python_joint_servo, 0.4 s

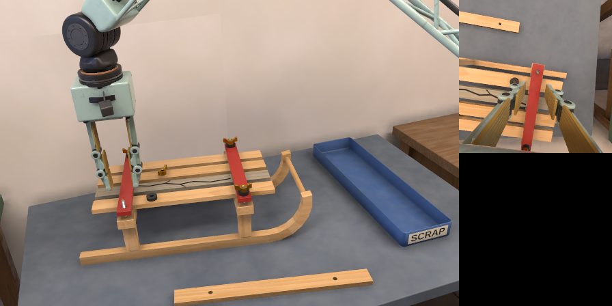R joints -29 47 82 0 51 -121, 817 431 217, 0 -1 -100, 50 87 -1, 48. Torso joints 146. Base. Camera -97 773 764, 72 -52 -47, -61 -79 -5
arm.servo_j([-0.503, 0.827, 1.436, -0.006, 0.886, -2.112])
arm.gripper.move(0.048)
torso.move(0.146)
base.move(0.000, 0.000, 0.000)

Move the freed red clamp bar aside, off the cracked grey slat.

arm.servo_j([-0.501, 0.835, 1.451, 0.000, 0.854, -2.117])
